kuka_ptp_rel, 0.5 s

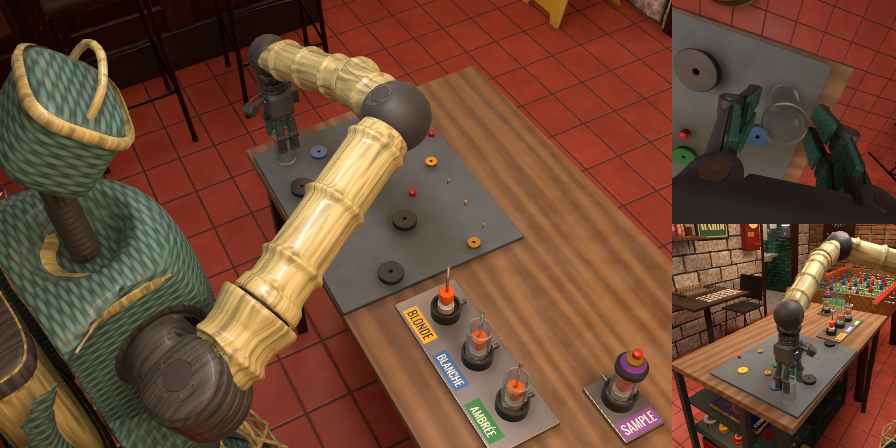R joints 107 -9 71 85 -70 -70 102, 610 353 927, 0 0 -100, 24 97 0, 61. Torso joints 625. Base. Camera -52 -792 2124, 37 54 -76, 77 -63 -7

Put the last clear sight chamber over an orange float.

PTP_REL {A1 -0.03, A2 0.00, A3 -0.03, A4 -0.05, A5 0.01, A6 0.01, A7 -0.06}
GRIP(38.0)
